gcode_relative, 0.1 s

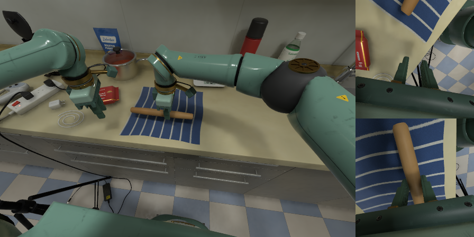R 484 104 62, -1 0 -100, -100 -2 1, 26. L 413 321 115, 0 -1 -100, -93 -36 0, 26. Camera 144 12 474, 61 10 -79, 16 -99 0

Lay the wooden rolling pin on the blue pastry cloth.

T1 G91 G1 X-0.3 Y-1.0 Z-8.9 A0.0 B0.0 C0.0 S16.5
T2 G91 G1 X-0.4 Y0.1 Z-1.6 A0.0 B0.0 C-1.5 S26.1
